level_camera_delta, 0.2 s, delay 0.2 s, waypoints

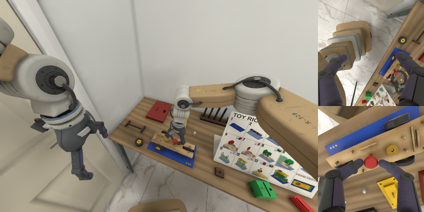R 94 546 328, -1 100 0, -65 -1 76, 30, tips 0 -23 145, 0 23 146. L -179 306 145, 0 100 0, -4 0 100, 100, tips 0 59 146, 0 -58 146. Base. Head -7 41. Camera 1401, 0 66 75, 100 0 0

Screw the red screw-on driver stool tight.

R500496500500394500503t500498500i500502500 L500500500500499500501t500500500i500500500 B500500500
